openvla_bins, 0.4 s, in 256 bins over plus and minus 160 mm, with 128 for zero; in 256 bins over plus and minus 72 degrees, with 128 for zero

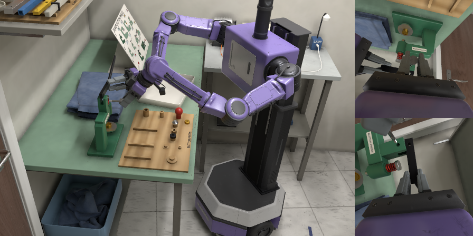R -278 -138 1559, -87 24 -43, 2 -85 -52, 21. L -209 -66 1495, -63 60 49, -9 57 -82, 22. Base. Camera 1027, 3 -82 -58

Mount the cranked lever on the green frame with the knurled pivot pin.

127 132 131 131 128 128 0 128 128 128 128 128 128 0 128 128 128
